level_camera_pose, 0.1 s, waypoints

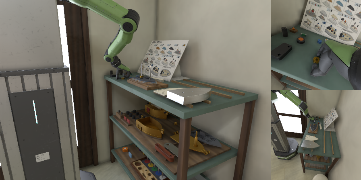R -89 250 1236, -8 96 28, 89 -6 45, 20, tips 17 22 106, 17 72 108, 6 43 74, -10 40 66. Base. Camera 1050, 0 26 97, 100 1 0
R478563559492596528589494545020t500500500i500500500m500500500r500500500 B500500500

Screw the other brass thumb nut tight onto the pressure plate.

R478563559491596528588494546020r500500499
